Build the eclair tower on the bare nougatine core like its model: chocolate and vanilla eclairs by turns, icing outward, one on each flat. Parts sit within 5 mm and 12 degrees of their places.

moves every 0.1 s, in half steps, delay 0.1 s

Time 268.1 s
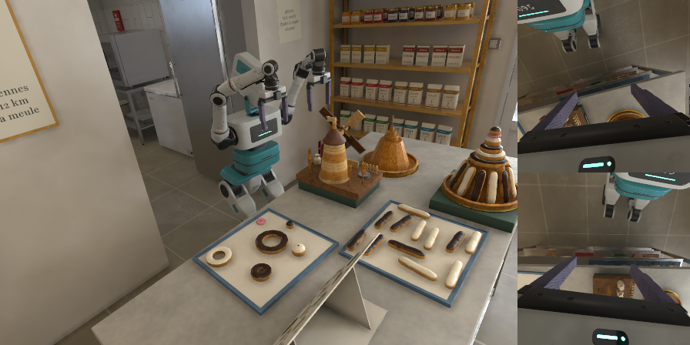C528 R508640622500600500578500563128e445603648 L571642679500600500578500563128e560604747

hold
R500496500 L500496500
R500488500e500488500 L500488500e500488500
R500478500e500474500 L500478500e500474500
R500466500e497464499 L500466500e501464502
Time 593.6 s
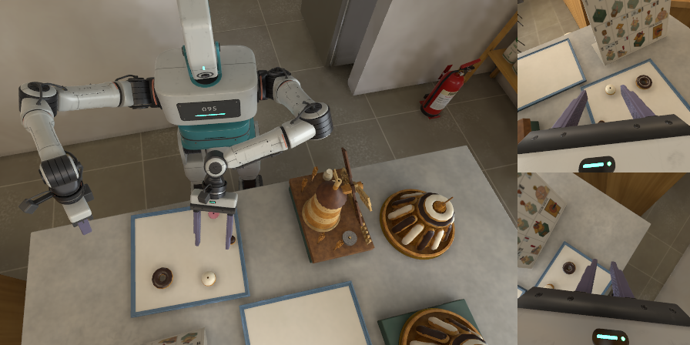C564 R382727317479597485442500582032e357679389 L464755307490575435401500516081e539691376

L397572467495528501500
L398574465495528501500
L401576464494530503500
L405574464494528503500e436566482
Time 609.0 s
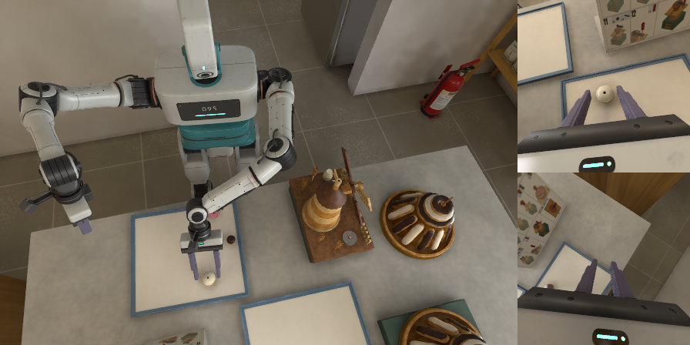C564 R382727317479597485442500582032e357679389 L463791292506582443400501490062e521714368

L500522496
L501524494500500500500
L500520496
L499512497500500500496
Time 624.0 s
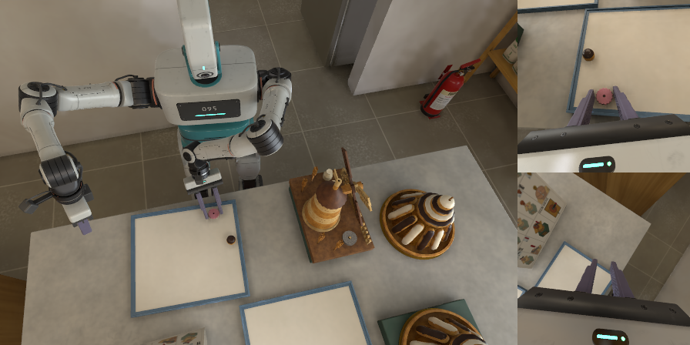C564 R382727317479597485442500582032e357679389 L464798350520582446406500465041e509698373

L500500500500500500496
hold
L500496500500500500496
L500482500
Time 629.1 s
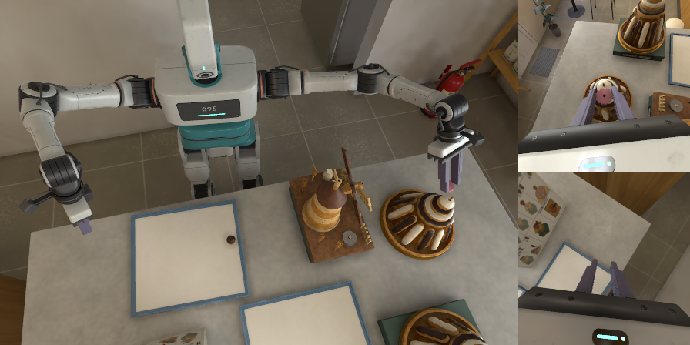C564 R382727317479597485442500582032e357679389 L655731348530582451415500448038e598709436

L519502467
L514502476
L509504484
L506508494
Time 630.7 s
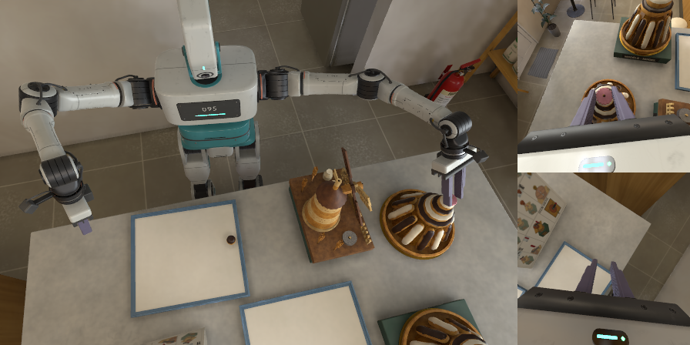C564 R382727317479597485442500582032e357679389 L658740341530582451415500448038e598710432

hold
hold
L500498500500500500512
hold
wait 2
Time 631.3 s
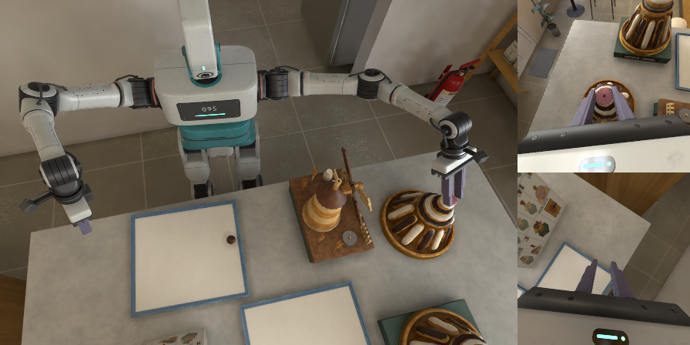C564 R382727317479597485442500582032e357679389 L658740341530582451415500448051e598710432

hold
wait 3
L494486510
L486470520
L474450525500498500500
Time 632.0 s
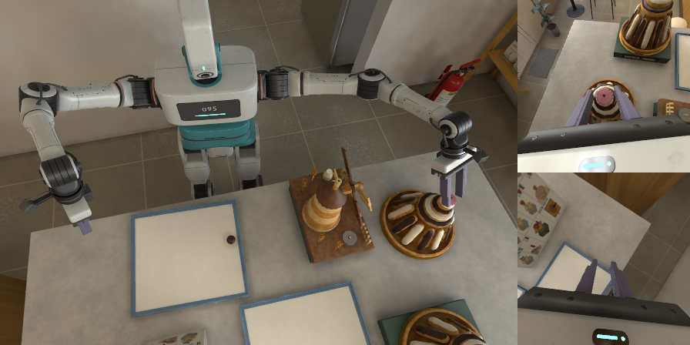C564 R382727317479597485442500582032e357679389 L657737343530582451415500448050e598710434

L459438520500496500496
L434428504500494500500e497478505
L412424489502490501500e491466495
L399426479502486501500e488458481
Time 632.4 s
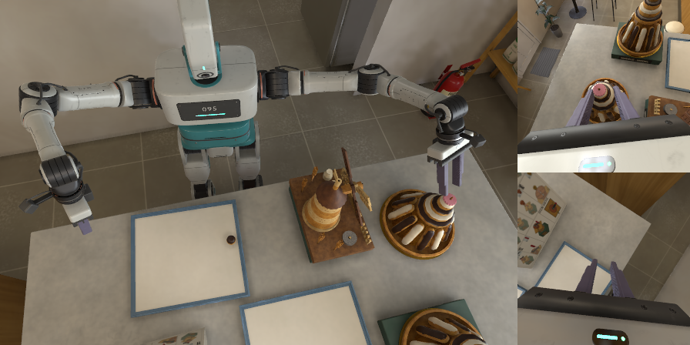C564 R382727317479597485442500582032e357679389 L646723345532582452417500445046e598706436

L395432475502486501500e483454477
L394438472502486501500
L392442471501486503500
L389448469501486503500
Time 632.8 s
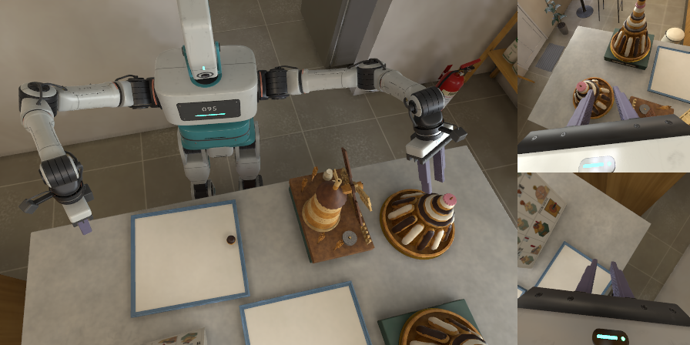C564 R382727317479597485442500582032e357679389 L623709340537582456423500436046e593695429

L386452470500486500500
L382460472500486500500
L381470474501486503500e453446457
L379482477501486503500
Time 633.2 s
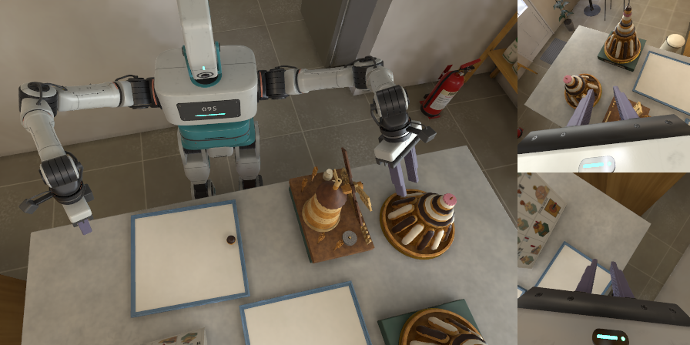C564 R382727317479597485442500582032e357679389 L598699334541582461431500428046e584684419

L377494481500484500500
L376512482500486500500e446458462
L378526483500486500500e444460468
L382538488497486501500e444466468
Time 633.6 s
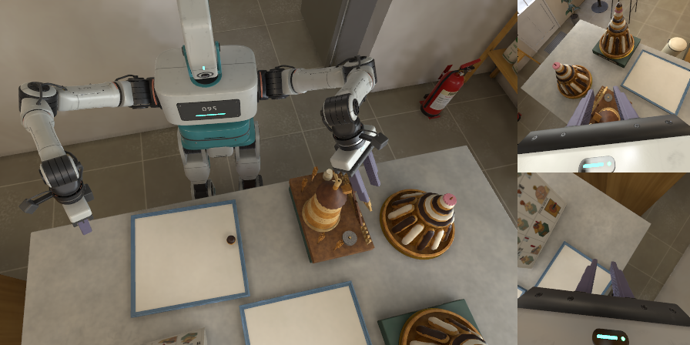C564 R382727317479597485442500582032e357679389 L571699330546582466440500420046e572674411

L387552493499486502500e443470467
L392562496500486500500e443478463
L395570495500486500500e443490454
L399576495499486502500e442502448
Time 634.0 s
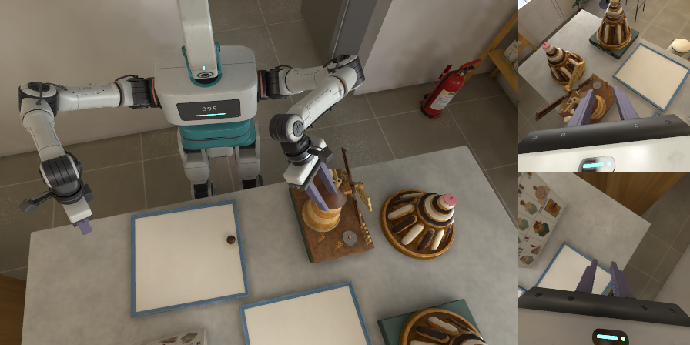C564 R382727317479597485442500582032e357679389 L546711328550581470449500414046e559670402

L401580496499486502500e437508448
L403584497501486503500e434512446
L405586497501486503500
L407588498500486500500
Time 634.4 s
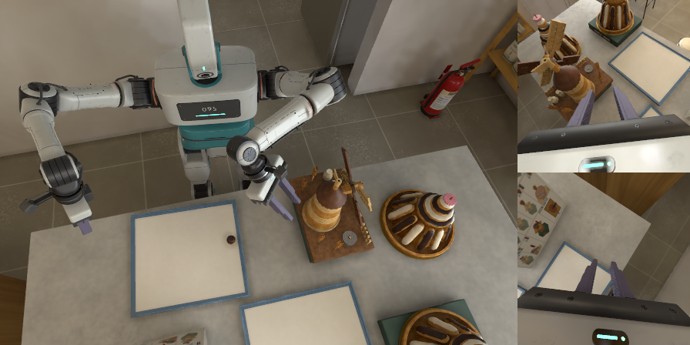C564 R382727317479597485442500582032e357679389 L525729328553582476458500409046e545672391

L409590499500486500500
L411590498499488502500
L414592497499488502500
L416596498499486502500
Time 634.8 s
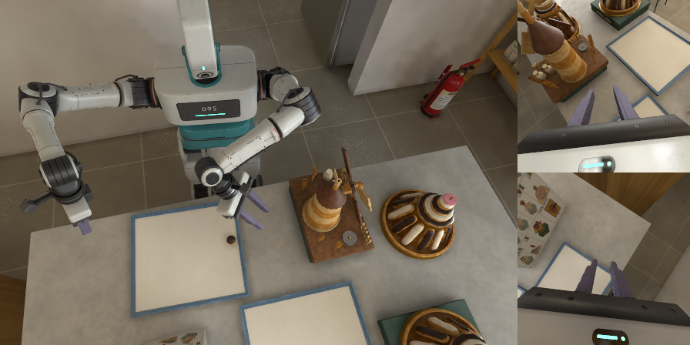C564 R382727317479597485442500582032e357679389 L505748327555581482468500405046e527681380

L416598498499486502500
L421602497499488502500
L429602496499490502500
L444592498499490502500
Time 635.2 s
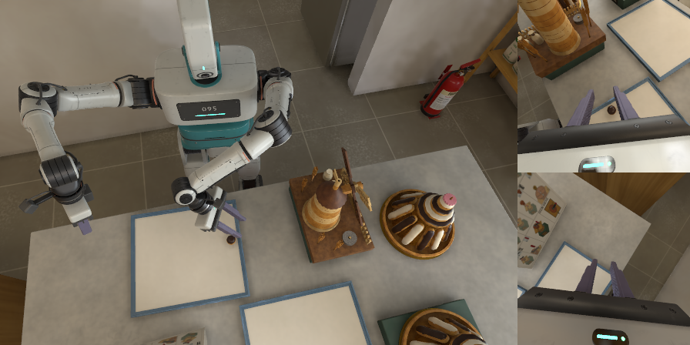C564 R382727317479597485442500582032e357679389 L487770327556582487478500402046e508697373

L461578496500492500500
L481560496e483556490
L497542498499500502500e505544487
L504522498
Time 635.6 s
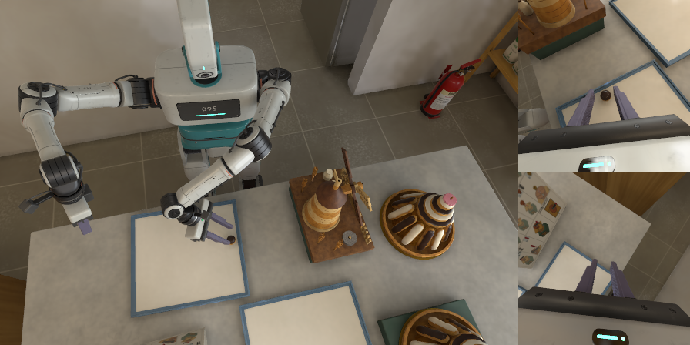C564 R382727317479597485442500582032e357679389 L480786326557582490483500401046e503709371

hold
L500500500500500500500
hold
hold
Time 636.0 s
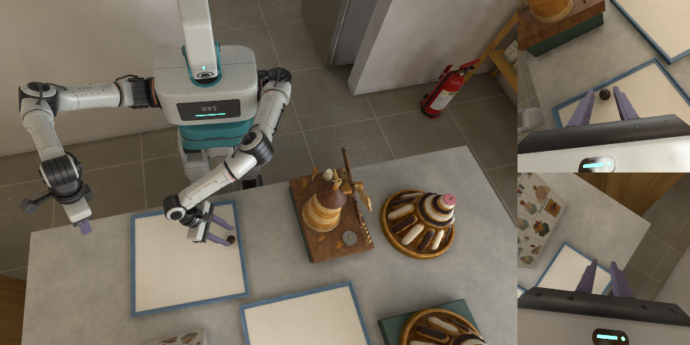C564 R382727317479597485442500582032e357679389 L480788326557582490483500401046e503710371

hold
L504520500
L508540498500500500496
L510542499
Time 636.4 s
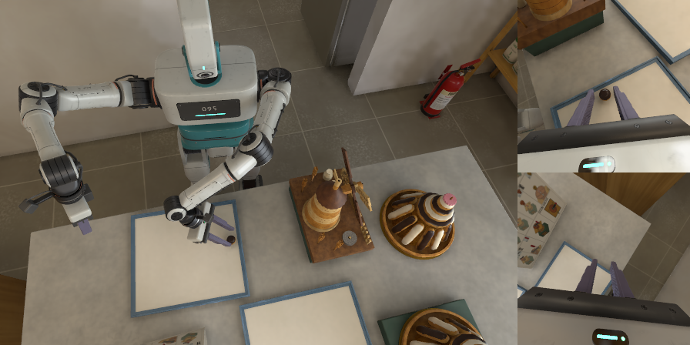C564 R382727317479597485442500582032e357679389 L481792326557582490483500401046e503712370

L507530499
L504520500
L501512498
L501506498500500500496
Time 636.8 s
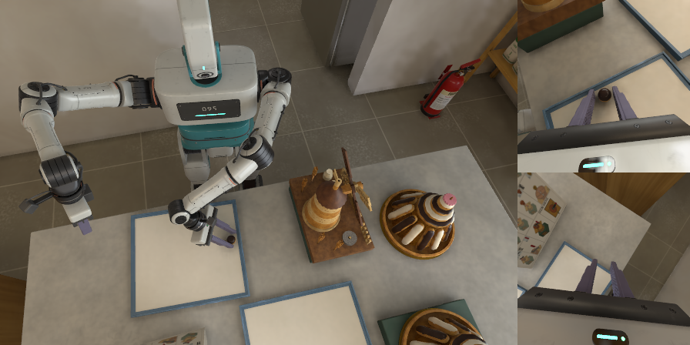C564 R382727317479597485442500582032e357679389 L483797326557582490483500401042e504715370

L500504500
L500502500500500500496
hold
L500500500500500500496
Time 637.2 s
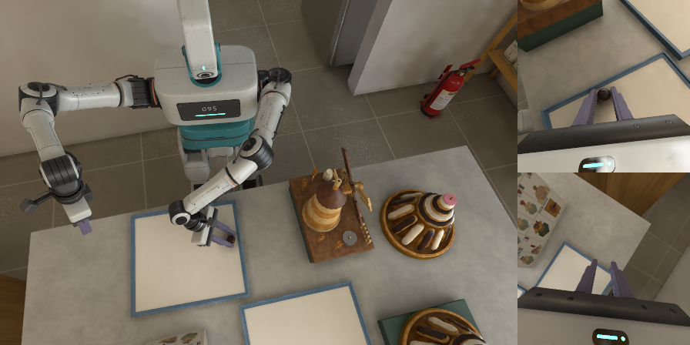C564 R382727317479597485442500582032e357679389 L483798326557582490483500401034e503715370

hold
L499496502
L499480502500500500496
L503462499
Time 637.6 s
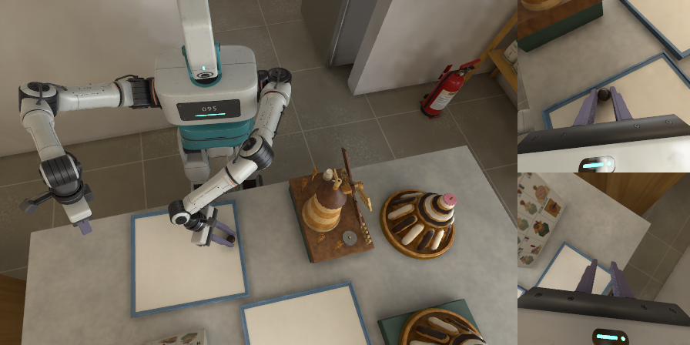C564 R382727317479597485442500582032e357679389 L482796326557582490483500401032e504714370

L511440497
L524422495500500500496
L547406495
L567398492
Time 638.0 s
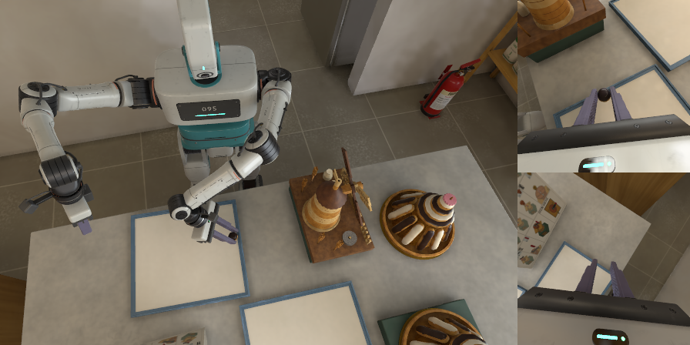C564 R382727317479597485442500582032e357679389 L488780325557582490483499401031e511703371

L580396488
L582398489
L584400490501502498500
L587402492e559440534
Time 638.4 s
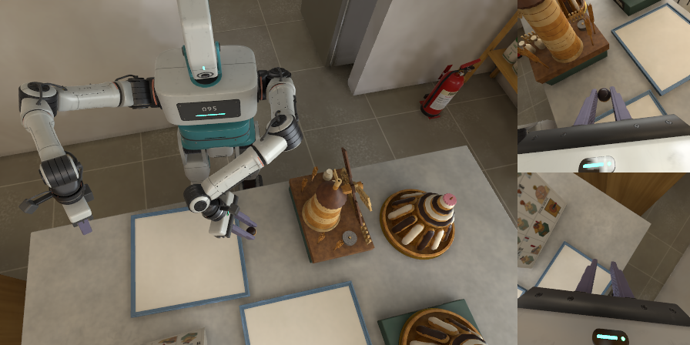C564 R382727317479597485442500582032e357679389 L506757323556582489482500402031e527690375

L590402491e551438540
L589402493e548448541
L591406494
L594408496
